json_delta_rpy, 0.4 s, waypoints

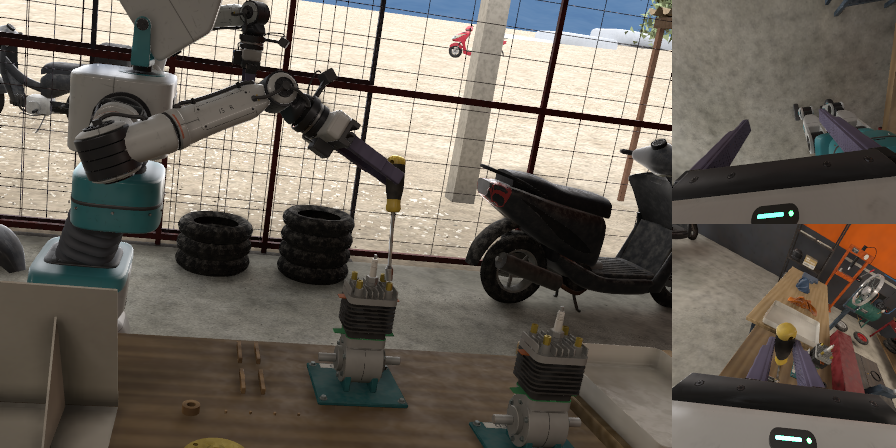R 550 -434 411, 87 5 -49, 19 -95 25, 33. L 324 299 416, 0 0 -100, 0 -100 0, 128. Base. Camera 190 -1718 638, 20 95 -24, 98 -17 14

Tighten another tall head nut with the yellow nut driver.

{"right": {"position": {"x": 2.0, "y": -0.3, "z": -10.0}, "rotation": {"roll": 0.0, "pitch": 0.0, "yaw": -2.5}, "grip": 0.17}, "left": {"position": {"x": -0.4, "y": -0.2, "z": -0.3}}}
